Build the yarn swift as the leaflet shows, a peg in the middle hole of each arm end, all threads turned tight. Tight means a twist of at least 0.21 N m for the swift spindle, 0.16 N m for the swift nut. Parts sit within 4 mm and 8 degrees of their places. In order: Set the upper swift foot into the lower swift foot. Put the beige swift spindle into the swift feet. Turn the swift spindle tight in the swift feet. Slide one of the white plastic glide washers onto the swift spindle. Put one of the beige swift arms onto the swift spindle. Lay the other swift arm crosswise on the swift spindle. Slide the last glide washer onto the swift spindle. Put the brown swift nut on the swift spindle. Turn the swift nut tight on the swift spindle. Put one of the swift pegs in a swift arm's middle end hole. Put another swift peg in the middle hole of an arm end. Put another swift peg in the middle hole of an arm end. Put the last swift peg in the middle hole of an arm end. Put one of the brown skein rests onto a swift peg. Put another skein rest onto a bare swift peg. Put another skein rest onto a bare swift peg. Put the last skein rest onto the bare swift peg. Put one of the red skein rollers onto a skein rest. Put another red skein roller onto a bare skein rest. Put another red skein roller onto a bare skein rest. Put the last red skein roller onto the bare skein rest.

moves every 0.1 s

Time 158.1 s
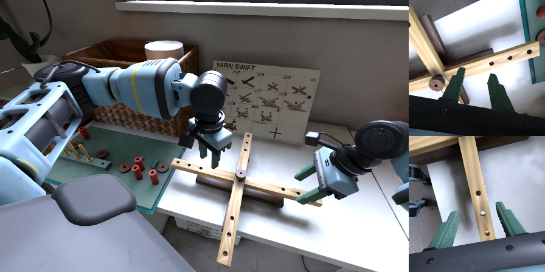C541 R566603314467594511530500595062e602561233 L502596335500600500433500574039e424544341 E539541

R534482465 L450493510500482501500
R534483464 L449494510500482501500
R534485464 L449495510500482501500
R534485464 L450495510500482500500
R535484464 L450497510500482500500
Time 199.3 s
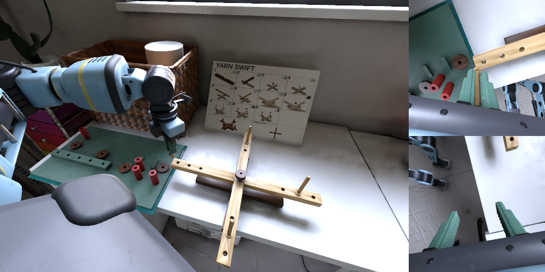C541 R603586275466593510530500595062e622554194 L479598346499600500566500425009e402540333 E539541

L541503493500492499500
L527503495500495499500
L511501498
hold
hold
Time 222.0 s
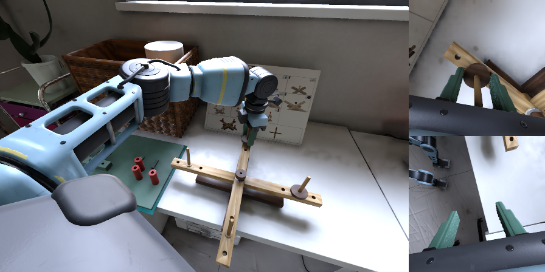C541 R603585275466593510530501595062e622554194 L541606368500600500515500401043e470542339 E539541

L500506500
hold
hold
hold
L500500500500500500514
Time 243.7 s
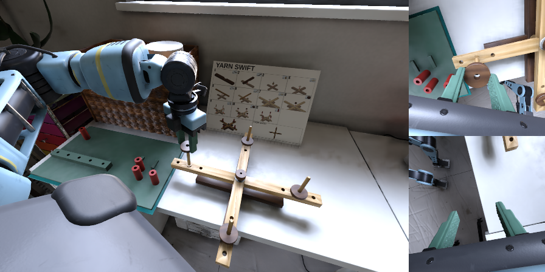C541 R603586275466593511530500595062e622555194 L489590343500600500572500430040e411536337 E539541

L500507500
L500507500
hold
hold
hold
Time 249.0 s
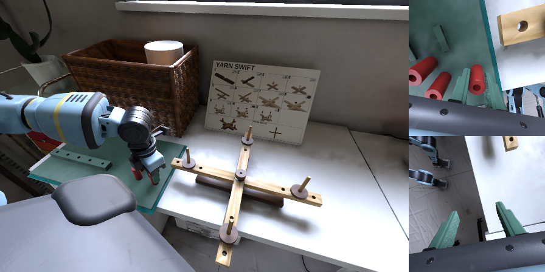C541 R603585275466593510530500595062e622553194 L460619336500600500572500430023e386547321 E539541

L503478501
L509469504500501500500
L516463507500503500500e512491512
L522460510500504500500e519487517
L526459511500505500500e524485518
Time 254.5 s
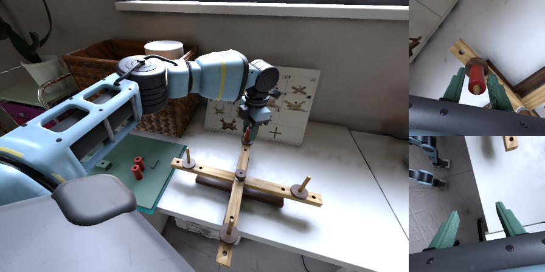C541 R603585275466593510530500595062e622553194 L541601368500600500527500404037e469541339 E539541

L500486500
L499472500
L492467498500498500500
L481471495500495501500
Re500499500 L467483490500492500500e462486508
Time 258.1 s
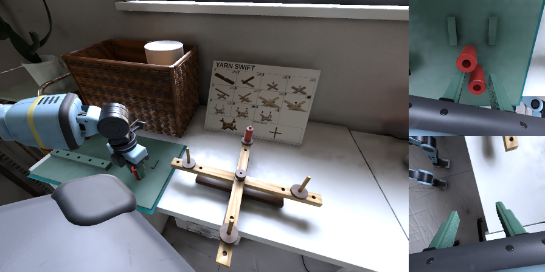C541 R603585275466593511530500595062e622553194 L445619341500600500587500451037e376548310 E539541

L500500500500500500463
hold
hold
hold
L500492500
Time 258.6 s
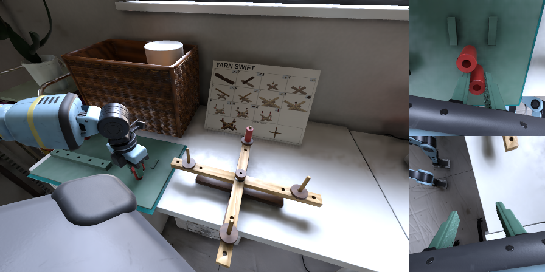C541 R603585275466593510530500595062e622553194 L445619341500600500587500451022e376548310 E539541

L500479500
L500468500
L501462500
L511464498499502500500
L527471495499506500500
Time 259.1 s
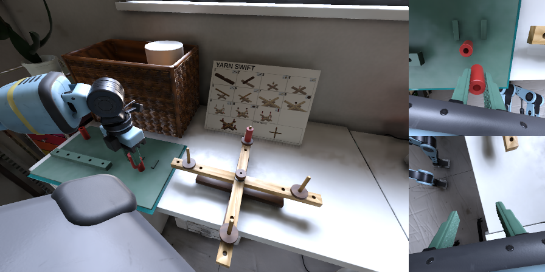C541 R603585275466593511530500595062e622553194 L449601340500600500586500449022e376547309 E539541

L540478491500510500500
L545482488500512500500
L545483486500512500500e536485534
Re500501500 L545484485500512500500e539482532
L545485483500512500500e541482529
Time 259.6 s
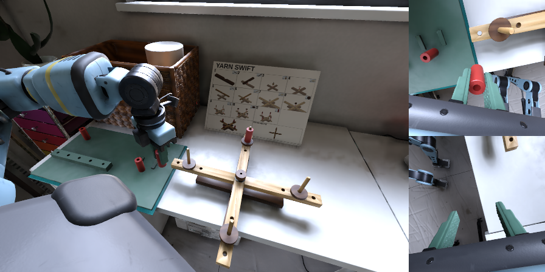C541 R603586275466593510530501595062e622553194 L473591333499600500573501431022e394540327 E539541

L543485480499512500500e542484525
L542486477499512499500e544484521
L542488475500513499500e547482518
L541489472500513499500
L539491470499513500500
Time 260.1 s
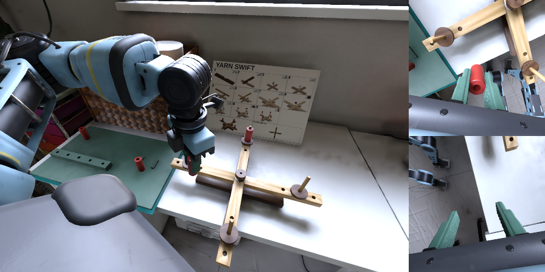C541 R603585275466593510530500595062e622553194 L496584319500600500554500416022e419530339 E539541

L538493468499513500500
L536494466500512499500e549487505
L534495463500512499500e550487501
L533495462500513500500e551488498
L529496465499511500500e546490495
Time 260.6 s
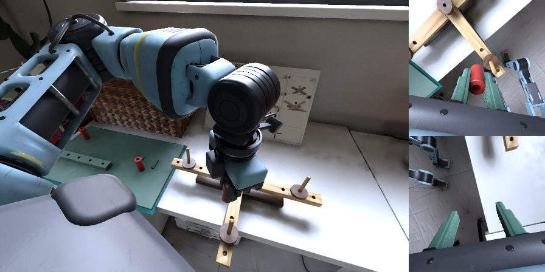C541 R603586275466593510530500595062e622553194 L516581299499600500532501405022e448524341 E539541

L522498471499507499500
L514499480500504499500
hold
L501500499
hold
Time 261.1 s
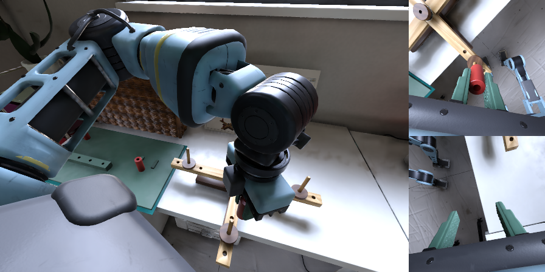C541 R603586275466593510530500595062e622553194 L521581292500600500528500404022e459522339 E539541

L500500500
L497502499
L493505498
L489507498
L488508497
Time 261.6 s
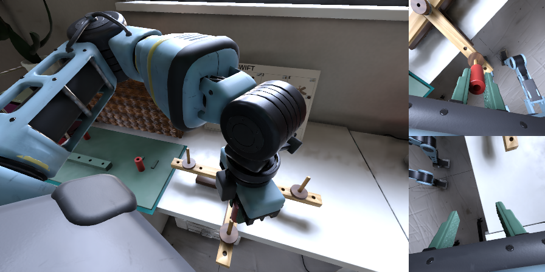C541 R603586275466593511530500595062e622553194 L517583291500600500528500404022e457523339 E539541

L491507498
L496506499
L500507500
L500508500
L500506499
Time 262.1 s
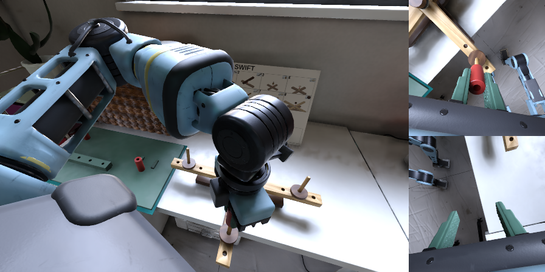C541 R603586275466593510530500595062e622553194 L516587291500600500528500404022e456525340 E539541

hold
L500500500
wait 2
L500508500
L500516500
L500519500
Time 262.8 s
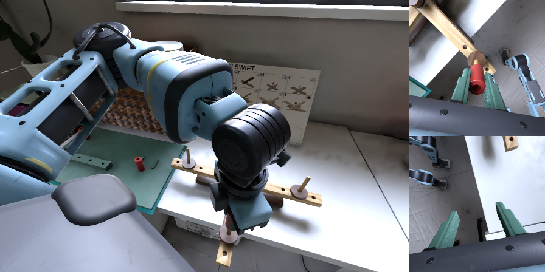C541 R603586275466593511530500595062e622553194 L516591291500600500528500404022e457527340 E539541

L500519500
L500519499
L499518500e503507500
L499514500
L500509500499500500500
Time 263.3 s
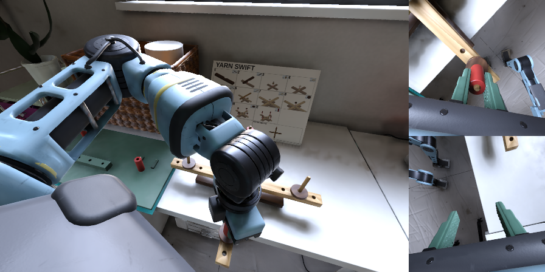C541 R603585275466593510530500595062e622553194 L516600291500600500528500404022e458532341 E539541

L500505500
hold
hold
hold
L500500500500500500515
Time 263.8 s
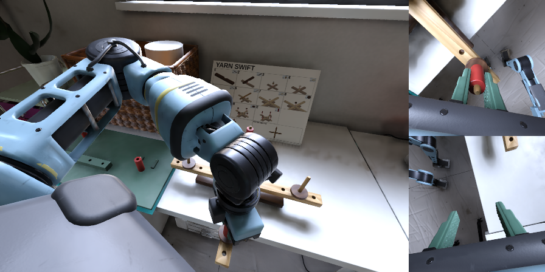C541 R603585275466593511530500595062e622553194 L516602291500600500528500404023e458533341 E539541

hold
hold
hold
L500492500
L500477500
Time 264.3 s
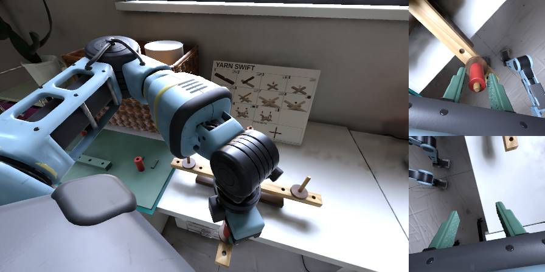C541 R603585275466593510530500595062e622553194 L516599291500600500528500404037e458532341 E539541

L497469505
L491470514
L483479525
L475490536e452500502
L469499541e444505500
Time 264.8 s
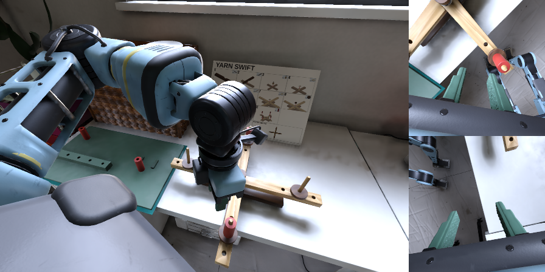C541 R603585275466593511530500595062e622553194 L507588304500600499528499404037e442528342 E539541

L466502541501500500500e445509496
L465503540e448512492
L464504538e448513489
L462506537e450513485
L460508535
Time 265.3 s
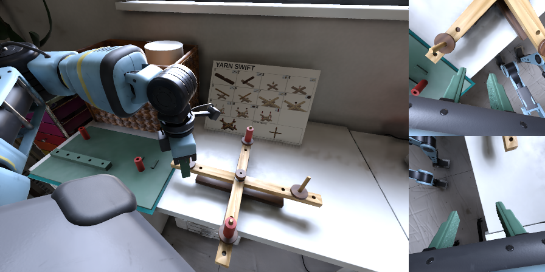C541 R603585275466593511530500595062e622553194 L486590325501600499527499404037e412534337 E539541

L459510533
L459511532
L458513529501500501500
L457514527
L456516526
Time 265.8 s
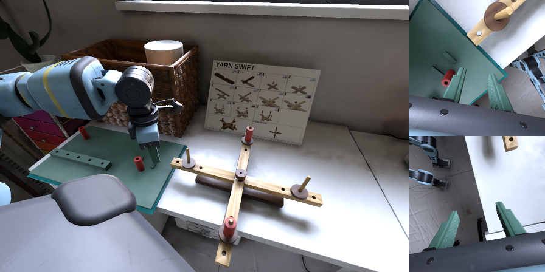C541 R603585275466593511530500595062e622553194 L463597341500600499527499404037e389542324 E539541

L455516525
L459515520
L466513515
L477509511
L490503505
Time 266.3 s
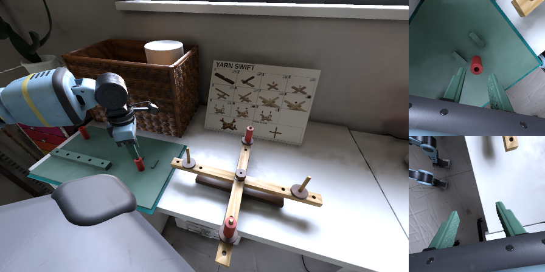C541 R603585275466593511530500595062e622553194 L445604350500600499527499404037e377546312 E539541

L498500501
hold
hold
L500512499
L500523499
L500528499
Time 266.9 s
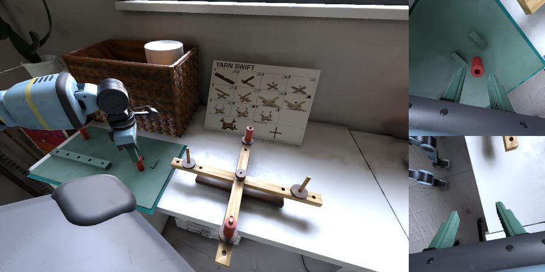C541 R603585275466593510530500595062e622553194 L445609350500600499527500404037e377546312 E539541

L500527499
L500521499
L500514500
L500507500
L500503500
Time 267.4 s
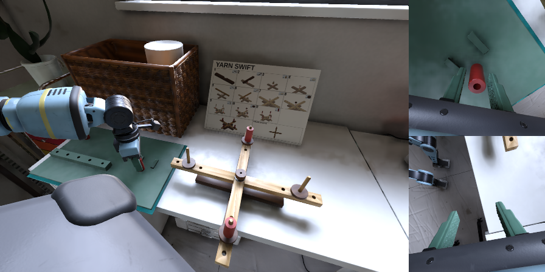C541 R603585275466593510530500595062e622553194 L445619350500600500527500404037e378547313 E539541

hold
hold
L500500500500500500463
hold
hold
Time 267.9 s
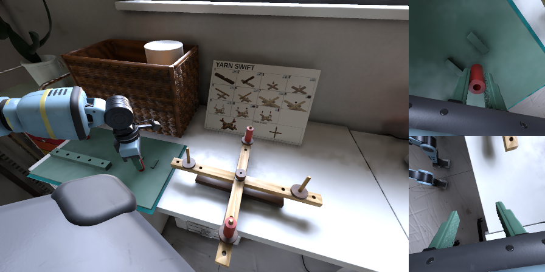C541 R603585275466593511530500595062e622553194 L445619350500600500527500404023e378547313 E539541

hold
L500498500
L502488500
L506476499500499500500
L518469496500498500500
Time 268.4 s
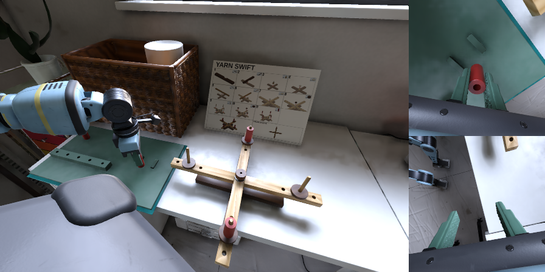C541 R603585275466593510530500595062e622553194 L447612349500600500529500404023e378546313 E539541

L530467493500496500500
L538467492500495500500
L541468491500495500500e527488526
Re500499499 L542468490499495500500e531483527
L542468491499495500500
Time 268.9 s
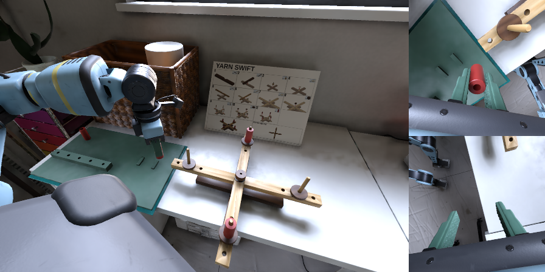C541 R603586275466593510530501595062e622553194 L468594344500600500537500407023e391542325 E539541

L543466491500495500500
L545469490500495500500
L547480490500494500500
L550489489500494500500
L552496488499494499500e551487516
